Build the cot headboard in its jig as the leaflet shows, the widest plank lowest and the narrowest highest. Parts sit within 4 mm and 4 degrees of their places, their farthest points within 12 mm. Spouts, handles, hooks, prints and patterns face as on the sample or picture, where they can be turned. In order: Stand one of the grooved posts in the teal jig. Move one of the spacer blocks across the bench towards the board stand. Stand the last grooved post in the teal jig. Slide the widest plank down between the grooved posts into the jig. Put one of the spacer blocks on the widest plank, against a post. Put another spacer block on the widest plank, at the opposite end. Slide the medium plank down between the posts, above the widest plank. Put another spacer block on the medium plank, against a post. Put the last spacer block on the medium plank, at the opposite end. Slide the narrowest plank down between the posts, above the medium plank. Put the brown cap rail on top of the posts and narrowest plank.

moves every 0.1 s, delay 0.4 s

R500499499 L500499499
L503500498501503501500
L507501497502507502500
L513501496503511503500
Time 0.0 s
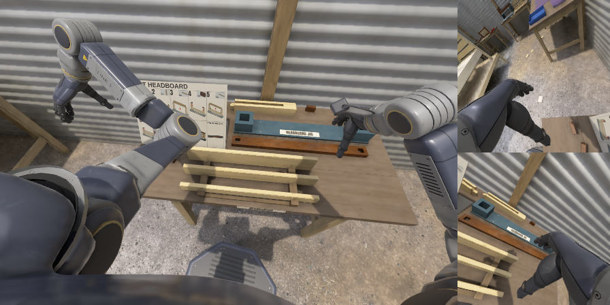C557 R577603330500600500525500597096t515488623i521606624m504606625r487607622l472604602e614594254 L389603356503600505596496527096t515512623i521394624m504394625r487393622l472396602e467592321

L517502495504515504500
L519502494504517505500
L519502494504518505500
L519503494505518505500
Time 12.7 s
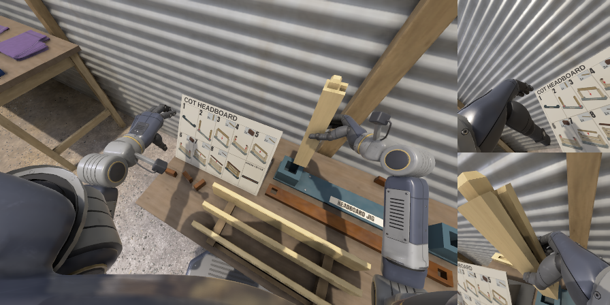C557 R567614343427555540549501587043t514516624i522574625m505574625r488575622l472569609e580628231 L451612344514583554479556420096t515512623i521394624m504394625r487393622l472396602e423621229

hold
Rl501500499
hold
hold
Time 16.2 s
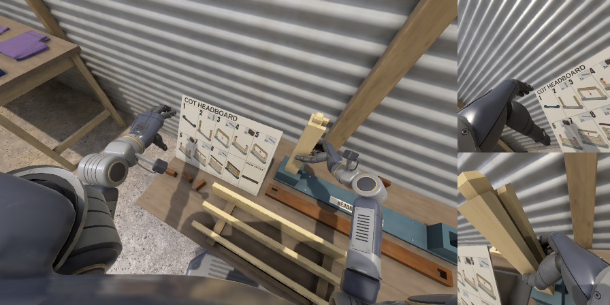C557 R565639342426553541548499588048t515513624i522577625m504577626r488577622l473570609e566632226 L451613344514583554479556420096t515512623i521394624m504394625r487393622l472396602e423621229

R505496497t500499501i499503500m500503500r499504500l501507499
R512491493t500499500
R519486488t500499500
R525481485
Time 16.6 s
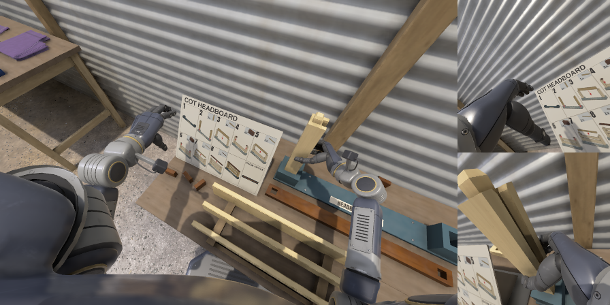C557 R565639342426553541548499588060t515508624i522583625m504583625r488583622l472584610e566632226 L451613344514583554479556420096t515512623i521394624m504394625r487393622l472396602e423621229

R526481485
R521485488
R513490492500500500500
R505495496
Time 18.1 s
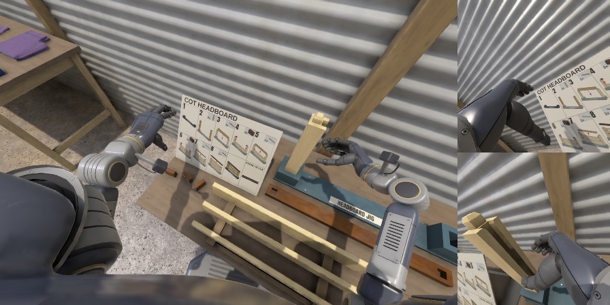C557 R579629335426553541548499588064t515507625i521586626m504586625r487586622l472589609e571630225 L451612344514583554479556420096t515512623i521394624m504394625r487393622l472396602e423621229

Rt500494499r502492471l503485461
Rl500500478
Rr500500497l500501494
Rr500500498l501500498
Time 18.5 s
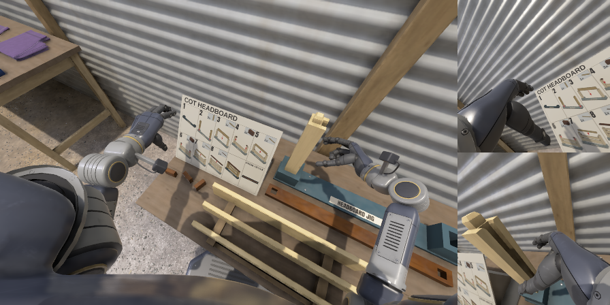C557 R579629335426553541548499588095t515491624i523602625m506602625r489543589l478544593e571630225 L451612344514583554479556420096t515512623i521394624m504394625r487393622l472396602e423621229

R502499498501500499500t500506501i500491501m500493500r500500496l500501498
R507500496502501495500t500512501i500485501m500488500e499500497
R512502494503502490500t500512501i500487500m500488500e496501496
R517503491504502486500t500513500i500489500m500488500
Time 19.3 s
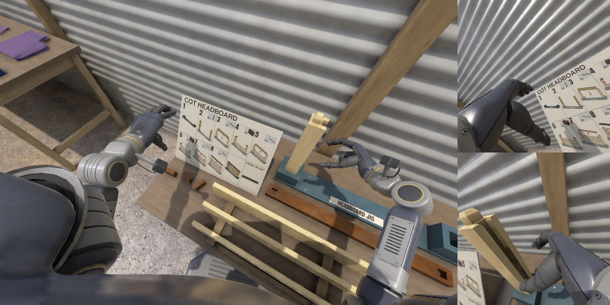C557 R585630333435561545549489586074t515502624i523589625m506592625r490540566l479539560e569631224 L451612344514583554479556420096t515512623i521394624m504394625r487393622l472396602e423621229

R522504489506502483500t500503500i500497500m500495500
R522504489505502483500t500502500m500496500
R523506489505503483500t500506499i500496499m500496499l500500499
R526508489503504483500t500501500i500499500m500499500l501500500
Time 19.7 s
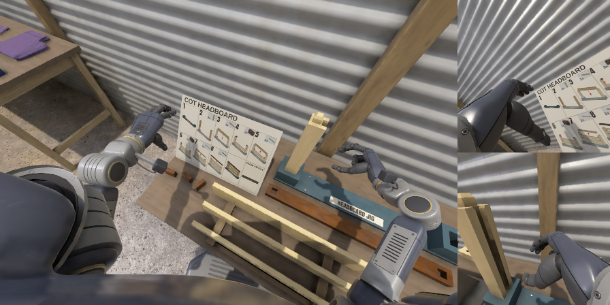C557 R595632329454571554548469582045t515517624i523575625m506578625r490540566l479539560e561632224 L451612344514583554479556420096t515512623i521394624m504394625r487393622l472396602e423622229

R530511489500504483500t500500501
R535516489496505484500t500498500e504500502
R538520490492506486500
R538522492488507489500
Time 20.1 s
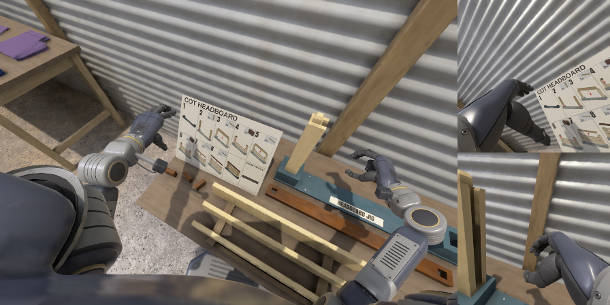C557 R607635325475576560541452577037t515521624i523573625m506574625r490540566l479539559e555633225 L451612344514583554479556420096t515512623i521394624m504394625r487393622l472396602e423622229

R538523493486508492500
R535523495485508494500
R534522498484508496500
R533521502484508496500
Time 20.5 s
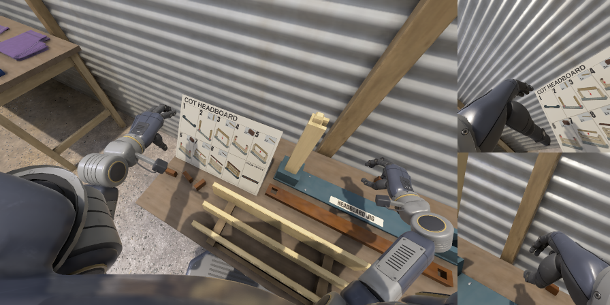C557 R624644320497585552537453580040t515519624i523574625m506574625r490540566l479539560e560632225 L451612344514583554479556420096t515512623i521394624m504394625r487393622l472396602e423622229

R533520506484508496500
R532520509484508496500
R532519513484508495500e539483519
R531518517484508495500
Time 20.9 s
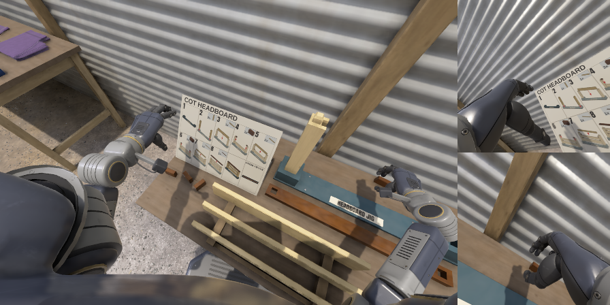C557 R640655319509595530544469584040t515519624i523574625m506574625r490540566l479539560e574630225 L451612344514583554479556420096t515512623i521394624m504394625r487393622l472396602e423622229

R529516520485507496500
R525513521487506497500
R521510518490506497500
R514507512493504497500
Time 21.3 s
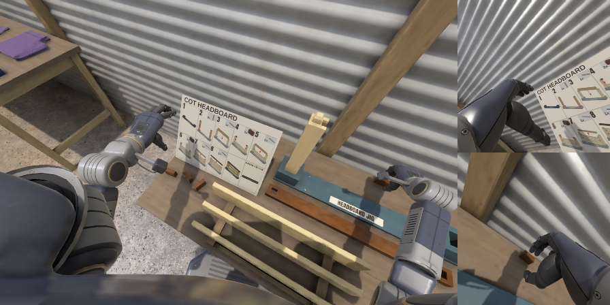C557 R655664324517599504553488584040t515519624i523574625m506575625r490540566l479539560e591622234 L451612344514583554479556420096t515512623i521394624m504394625r487393622l472396602e422621229

R507504507495502498500
R502501502
hold
R499500499
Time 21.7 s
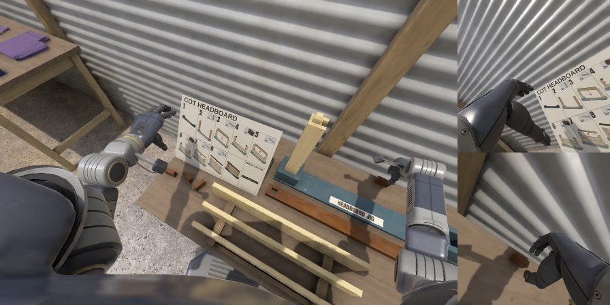C557 R664669331520597487559499581040t515519624i523574625m506575625r490540566l479539560e600613248 L451612344514583554479556420096t515512623i521394624m504394625r487393622l472396602e422621228

hold
hold
hold
R499505499500499500500
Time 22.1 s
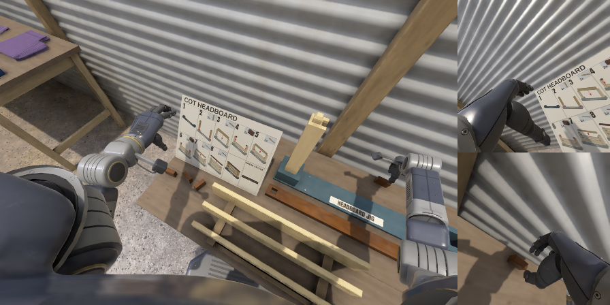C557 R665669332521597484560500580040t515519624i523574625m506575625r490540566l479539560e601612251 L451612344514583554479556420096t515512623i521394624m504394625r487393622l472396602e422621228

R498512498500498500500
R498516498
R499517499t500504500i500496500m500496500
R500517499t500512500i500488500m500488500
R500515500i500488500m500488500
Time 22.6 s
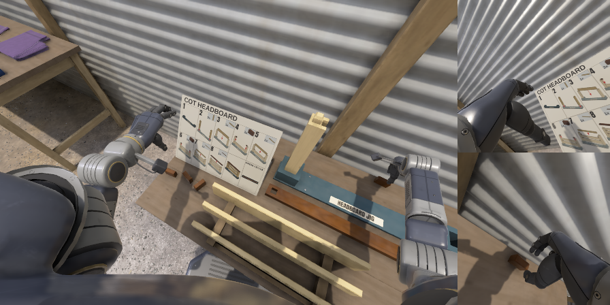C557 R665672332521597485558500581040t515519624i523574625m506575625r490540566l479539560e601612251 L451612344514583554479556420096t515512623i521394624m504394625r487393622l472396602e422621228

R499512500t500510500i500487500m500488500
R499508499t500509500i500494500m500495500
Rt500500501i500499500m500497500
R499501499t501508497i499495498m500496498r500500499l500500499
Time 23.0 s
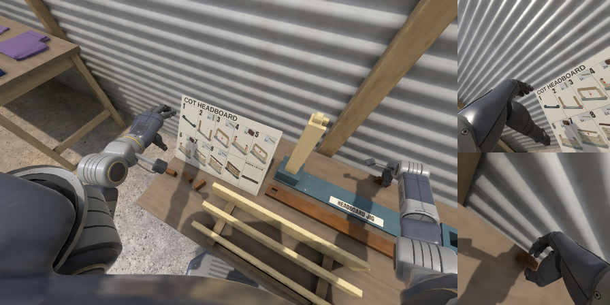C557 R665680332521597485558500581021t515528624i523564626m506565625r490540566l479539560e600612253 L451612344514583554479556420096t515512623i521394624m504394625r487393622l472396602e422621228

Rt502519493i498489496m499491495r500500497l500500497
Rt504527488i498486494m499487493
Rr500500497l501500497
Rt504527489i498485494m499486494r500500497e497502502
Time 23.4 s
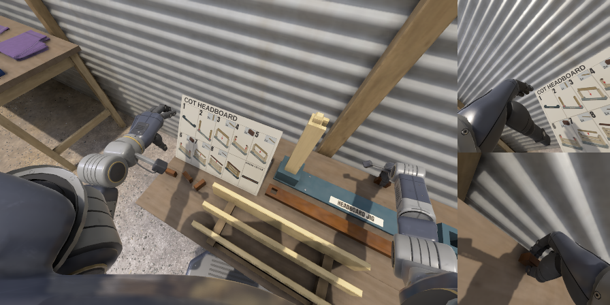C557 R665682332521597485558500581015t515530625i524560626m507560626r490540566l479539559e600612254 L451612344514583554479556420096t515512623i521394624m504394625r487393622l472396602e422621228

Ri497485495r500500497l500500498e492505504
Rr500500497l500500498e489506506
Re489505508
Rr500501497l500501498e489504508
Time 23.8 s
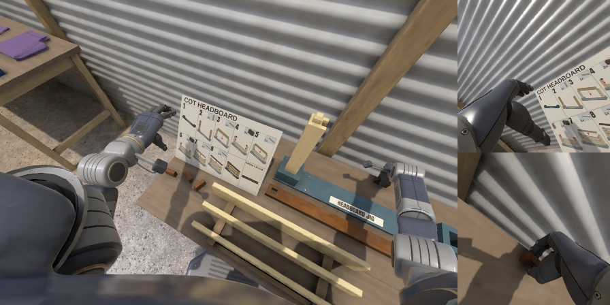C557 R665682332521597485558500581012t515532624i524559625m506559625r490540562l479539556e599612254 L450612344514583554479556420096t515512623i521394624m504394625r487393622l472396602e422621228

Re489504509
Re489503509
Rm500487494r499501499l500501498e489502509
Re490501510
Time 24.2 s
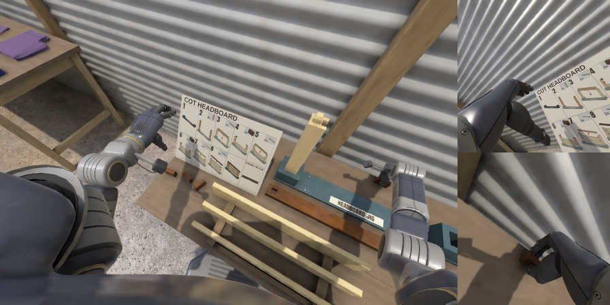C557 R665682332521597485558500581012t515532624i524558626m506559625r491540559l479540553e594614257 L451612344514583554479556420096t515512623i521394624m504394625r487393622l472396602e422621228

Re490501510
Rr500502499l500501500e490500510
Re491500511
R500500499e491499511
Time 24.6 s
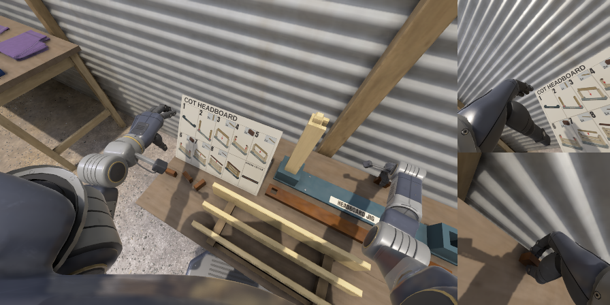C557 R665682332521597485558500581012t515532624i524558626m507559625r490541557l478541551e589616261 L451612344514583554479556420096t515512623i521394624m504394625r487393622l472396602e422621228

Re492498511
Re492497511
R499494498e490500508
R497481495501500499500e487506501
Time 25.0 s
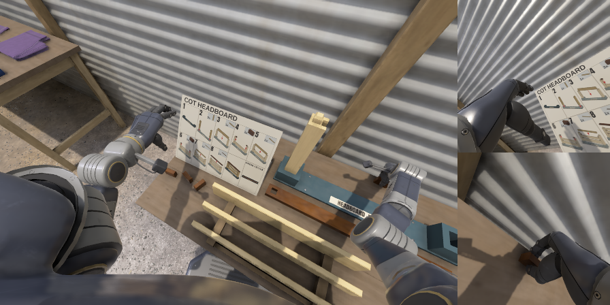C557 R665682332521597485558500581012t515531624i524558626m508559625r490543556l478542551e586616264 L451612344514583554479556420096t515512623i521394624m504394625r487393622l472396602e422621228

R494473488503502496500
R487474475505504493500
R480479464506505491500
R475484457508506489500
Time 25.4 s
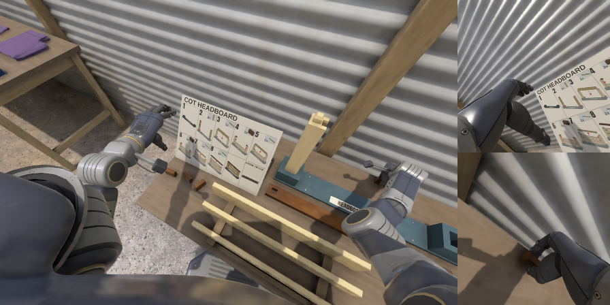C557 R664679331522597485558499581012t515531624i524558626m508559625r490543556l478542551e580617268 L451612344514583554479556420096t515512623i521394624m504394625r487393622l472396602e422621228

R473489452509507488500
R473491450509507488500
R473491450509507488500
R473492450509507487500
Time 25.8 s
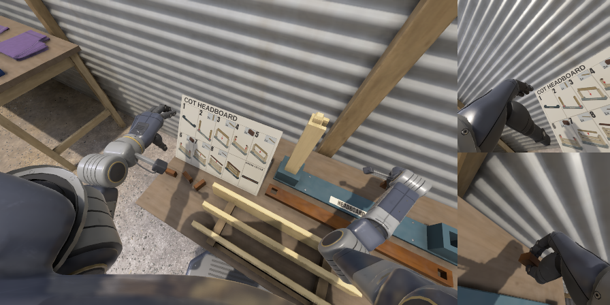C557 R657670317533594492563484576012t515532624i524558626m508559625r490543556l478542551e564629252 L451612344514583554479556420096t515512623i521394624m504394625r487393622l472396602e422621228

R473492451509506488500
R473492453508505489500
R475492454507505490500
R476490455506504493500
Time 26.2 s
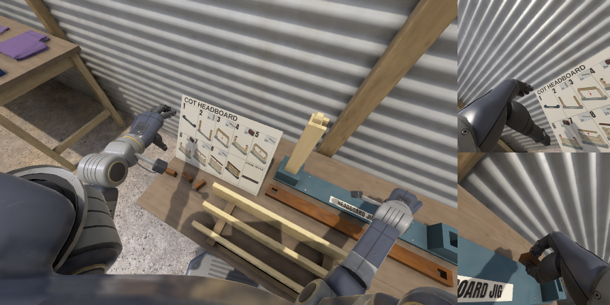C557 R648666298548588499565465567012t515532624i524558626m508559625r490543556l478542551e551633231 L451612344514583554479556420096t515512623i521394624m504394625r487393622l472396602e423621229

R478487453504502496500e465475466
R483484451500499500500e478471458
R487481449497496503500e495464446
R492479452495495506500e519453433
